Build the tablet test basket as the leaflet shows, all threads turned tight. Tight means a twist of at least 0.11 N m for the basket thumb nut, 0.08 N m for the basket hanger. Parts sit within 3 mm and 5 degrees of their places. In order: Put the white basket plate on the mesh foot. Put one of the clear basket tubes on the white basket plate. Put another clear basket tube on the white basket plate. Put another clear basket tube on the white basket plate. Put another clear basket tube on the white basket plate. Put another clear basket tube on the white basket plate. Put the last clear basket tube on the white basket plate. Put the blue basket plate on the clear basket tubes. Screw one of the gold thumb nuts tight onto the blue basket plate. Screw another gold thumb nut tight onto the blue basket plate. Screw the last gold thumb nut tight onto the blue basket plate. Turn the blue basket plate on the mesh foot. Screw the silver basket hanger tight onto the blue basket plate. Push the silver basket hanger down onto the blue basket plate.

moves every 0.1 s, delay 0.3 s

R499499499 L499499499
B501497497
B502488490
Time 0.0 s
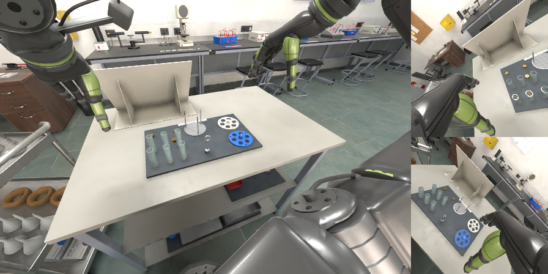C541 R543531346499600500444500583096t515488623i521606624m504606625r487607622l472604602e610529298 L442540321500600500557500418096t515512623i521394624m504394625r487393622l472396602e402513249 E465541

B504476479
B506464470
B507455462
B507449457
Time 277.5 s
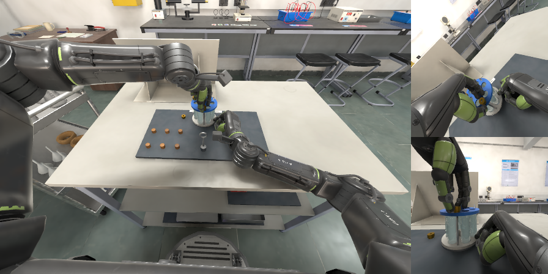C548 R511599365450558564534445576000t521544581i517551625m506543574r490541566l478539560e598596286 L499575360503600509468509406022t515472624i524434626m506434625r490460566l478461559e418525309 E502548

L473482521500490500500t500502500m500498500
L461494528500486500500i500499500e486497492
L459504530500484501500
L465510526500486501500
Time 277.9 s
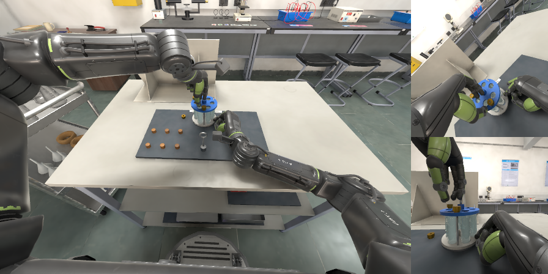C548 R511599365450558564534445576000t521544581i517551625m506543574r490541566l478539560e598596286 L495569363503600509474509404025t515473624i523433625m506433625r490460566l479461560e417523308 E502548

L479524517500491500500
L492537508
L500545503e498517505
L502544502e500515505
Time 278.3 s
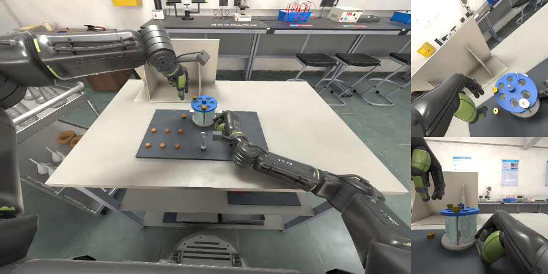C548 R512599365450558564534445576000t521544581i517551625m506543574r490541566l478539560e598596286 L478571373501600509495509401026t515474624i523432625m506432625r490460566l479461560e411524306 E502548

L502528502e500510503
hold
hold
Ri499501500
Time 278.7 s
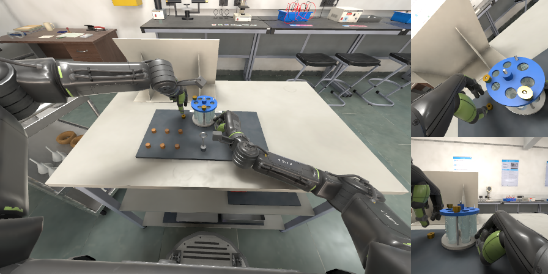C548 R511599365450558564534445576000t521544581i517551625m506543574r490541566l478539560e598596286 L477589374501600509496509400026t515474624i523432625m506432625r490460566l479461560e410531308 E502548

L502502503
L501508502
L501515501
L501518500
L501517500t500495500i500503500m500505500
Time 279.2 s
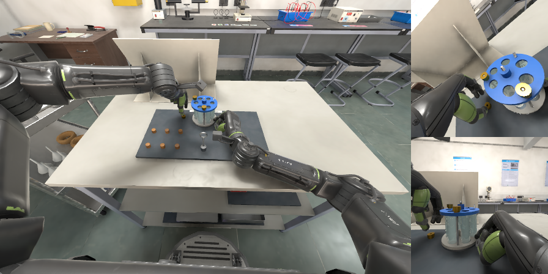C548 R512599365450558564534445576000t521544581i517551625m506543574r490541566l478539560e598596286 L477590374501600510496510401026t515474624i523432625m506432625r490460566l479461560e410532308 E502548

L501510502
Li500504500m500505500
Lt500496500i500504500m500505500
L502501502m500505500
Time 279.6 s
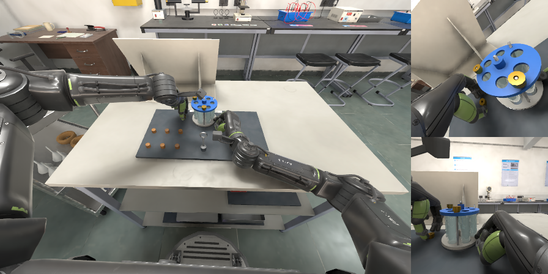C548 R512599365450558564534445576000t521544581i517551625m506543574r490541566l478539560e598596286 L477596373501600509496509401022t515472624i523434625m506435625r490460566l479461560e410535309 E502548

Lt500496500i500504500m500505500
Lt500501500i500504500m500500499
hold
Li500504501m500499500
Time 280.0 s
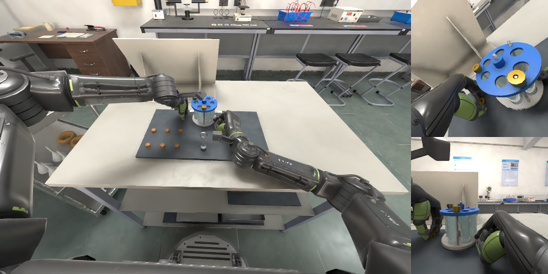C548 R512599365450558564534445576000t521544581i517551625m506543574r490541566l478539560e598596286 L477596373501600510496510401013t515468624i523438625m506440626r490460566l479461560e410536309 E502548

Lt500495499i500500499m500502500
Lt501490498i499502499m500505499r500500498l500499498
Lt501492498m500504498r500500497l500500497
hold
